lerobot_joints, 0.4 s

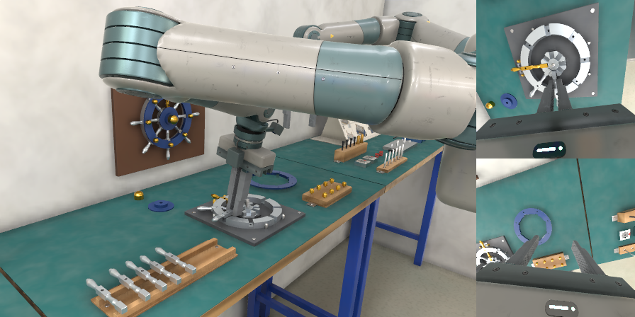R joints 111 35 -107 101 -74 82 -96, 607 -176 958, 0 0 -100, -36 -93 0, 87. L joints 100 46 -113 129 75 -73 -2, 509 216 818, 17 1 -99, -98 -4 -17, 9. Torso joints 615. Base. Camera -37 809 1186, 65 -71 -29, -73 -68 4
{"right_j1.pos": 111.3, "right_j2.pos": 34.9, "right_j3.pos": -107.4, "right_j4.pos": 100.8, "right_j5.pos": -73.9, "right_j6.pos": 81.9, "right_j7.pos": -96.5, "right_grip.pos": 68, "left_j1.pos": 99.8, "left_j2.pos": 46.3, "left_j3.pos": -112.6, "left_j4.pos": 129.3, "left_j5.pos": 74.9, "left_j6.pos": -73.1, "left_j7.pos": -2.4, "left_grip.pos": 7, "t1.pos": 614.7, "forward.pos": 0.0, "left.pos": 0.0, "turn_left.pos": 0.0}

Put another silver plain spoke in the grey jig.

{"right_j1.pos": 111.3, "right_j2.pos": 34.9, "right_j3.pos": -107.4, "right_j4.pos": 100.8, "right_j5.pos": -73.9, "right_j6.pos": 81.9, "right_j7.pos": -96.5, "right_grip.pos": 68, "left_j1.pos": 99.2, "left_j2.pos": 46.2, "left_j3.pos": -112.7, "left_j4.pos": 128.4, "left_j5.pos": 75.9, "left_j6.pos": -72.8, "left_j7.pos": -3.3, "left_grip.pos": 0, "t1.pos": 614.7, "forward.pos": -0.2, "left.pos": -0.1, "turn_left.pos": 0.0}
